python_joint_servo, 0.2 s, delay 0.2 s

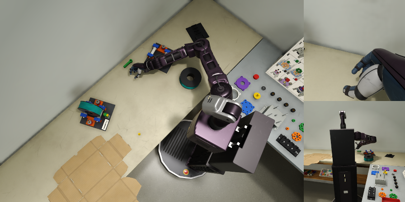R joints 66 53 -92 95 38 -25 99, 576 -145 74, 15 62 -77, 97 -24 0, 17, tips 12 19 104, 13 60 105, 5 36 63, -8 34 55, -18 33 50. Torso joints 690. Base. Camera 191 270 1305, 15 -25 -96, -87 -49 -1
arm.servo_j([1.156, 0.927, -1.597, 1.652, 0.658, -0.429, 1.722])
arm.gripper.move(0.017)
arm.move_thumb(0.012, 0.019, 0.104)
arm.move_index(0.013, 0.060, 0.105)
arm.move_middle(0.005, 0.036, 0.063)
arm.move_ring(-0.008, 0.034, 0.055)
arm.move_little(-0.018, 0.033, 0.050)
torso.move(0.690)
base.move(0.000, 0.000, 0.000)

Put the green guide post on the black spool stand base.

arm.servo_j([1.154, 0.926, -1.593, 1.660, 0.649, -0.439, 1.728])
arm.move_index(0.012, 0.060, 0.105)
arm.move_middle(0.005, 0.036, 0.062)
arm.move_ring(-0.008, 0.034, 0.056)
base.move(0.075, -0.066, -0.009)
